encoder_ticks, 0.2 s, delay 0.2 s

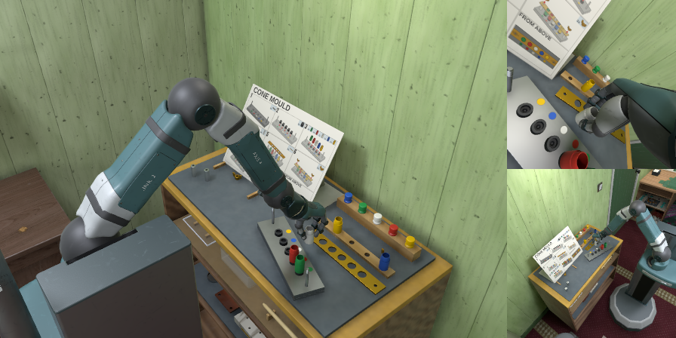R joints 96 40 114 -11 0, 14 -552 954, 0 -1 -100, -11 -99 1, 18, tips 16 30 124, 24 63 125, 6 63 125. Torso joints 740. Base. Camera -685 149 1918, 64 -47 -60, -60 -80 -1
3144,2500,3341,1924,2045,18,16,30,124,24,63,125,6,63,125,740,0,0,2048

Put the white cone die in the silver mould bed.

3123,2463,3455,1855,2047,3,17,45,120,23,55,123,6,55,122,740,0,0,2048
